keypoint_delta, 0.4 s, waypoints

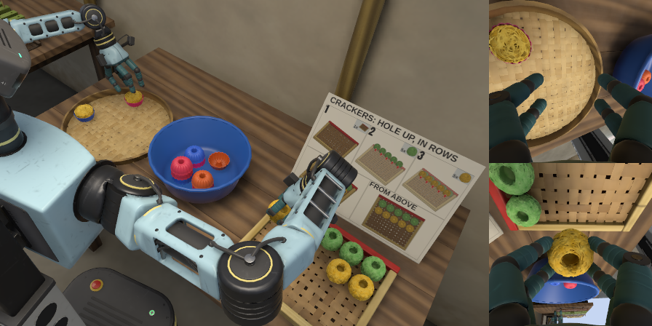R 140 767 526, -33 92 21, -60 -3 -80, 38, tips 19 -27 130, 19 27 131, -19 26 131, -19 -26 131. L -316 766 974, 36 90 -23, 73 -43 -54, 63, tips 19 40 131, 19 -40 131, -19 -40 131, -19 40 131. Base. Camera 908, 5 75 66, 100 -6 0

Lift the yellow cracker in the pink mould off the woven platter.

R565533461564517442579520468t500508498i500486496m500488497r500512497 L522544548429554540413490559t500501500i500499500m500500500r500500500 B500500500
